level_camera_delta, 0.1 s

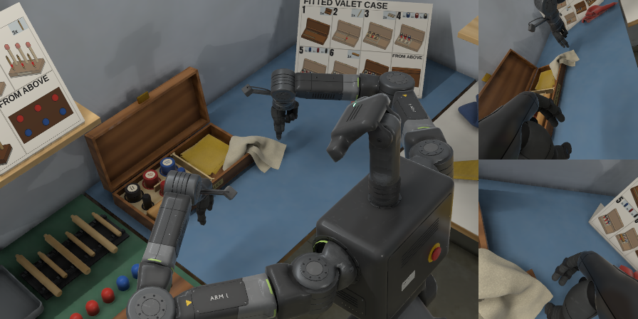R 53 1426 1606, -2 97 -26, 8 26 96, 36, tips 15 22 125, 24 72 125, 6 72 125, -10 41 66, -21 39 59. L -148 1313 1185, 0 100 -1, -14 -1 -99, 33, tips 15 -23 124, 24 -71 125, 7 -70 125, -10 -40 66, -21 -39 59. Base. Camera 1496, -3 69 72, 100 5 0

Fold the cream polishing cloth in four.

R501504500t500500500i500500500m500500500r500500500l500500500 L500500500500500500499t500500500i500499500m500500500r500500500l500500500 B500500500
